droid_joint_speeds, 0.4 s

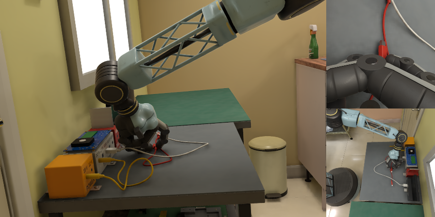R joints -17 101 -68 45 43 78 171, 823 -194 817, -39 -48 -79, -92 23 32, 7, tips 0 -14 165, 30 -54 60, 0 17 174, -30 -55 59. Torso joints 679. Camera 1006 782 1126, -22 -96 -20, -97 24 -10

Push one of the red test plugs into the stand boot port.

[-0.01, 0.00, 0.00, 0.01, 0.00, -0.01, 0.00, 0.93, 0.000, 0.028, -0.016, 0.000, -0.003, -0.002, 0.000, 0.022, -0.007, 0.000, 0.000, 0.000, 0.000]
